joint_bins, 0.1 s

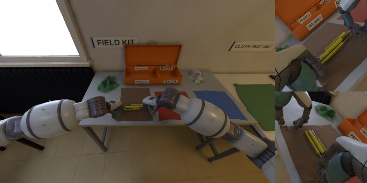R joints 57 44 -52 124 40 -74 28, 579 -74 860, -5 -3 -100, 82 58 -6, 0, tips 20 57 149, 32 68 155, 5 67 153. L joints 71 56 -74 130 31 -71 62, 562 135 853, -4 0 -100, -97 25 4, 31, tips 21 -32 153, 30 -83 155, 6 -83 154. Torso joints 481. Base. Head 0 45. Camera 196 0 1447, 71 0 -71, 0 -100 0

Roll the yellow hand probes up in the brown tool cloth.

128 128 128 128 128 128 128 0 128 127 128 128 128 128 128 128 128 126 127 129 128 125 126 133 91 128 128 128 128 128 128 128 128 127 128 128 128 128 128 128
